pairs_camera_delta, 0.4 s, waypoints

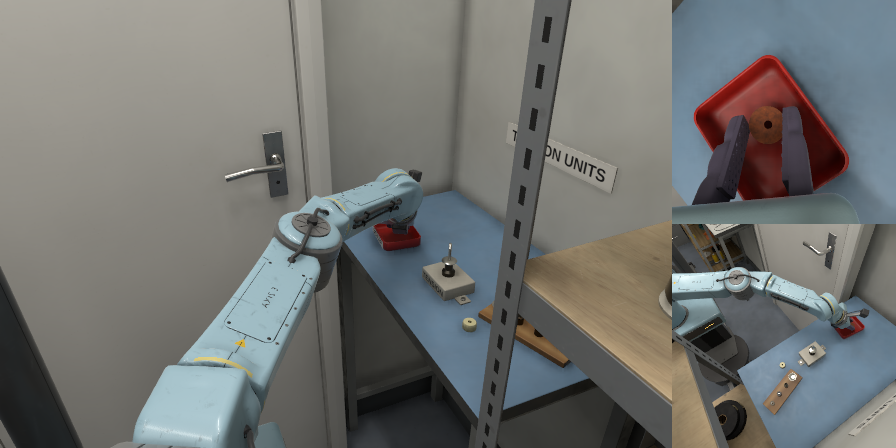R 160 1 1159, 20 32 93, 97 8 -24, 29. Camera 609, -5 -87 -49

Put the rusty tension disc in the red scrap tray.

position x=+1 y=+14 z=+8 rotation rx=+0.0 ry=+0.1 rz=+0.0 grip=-29
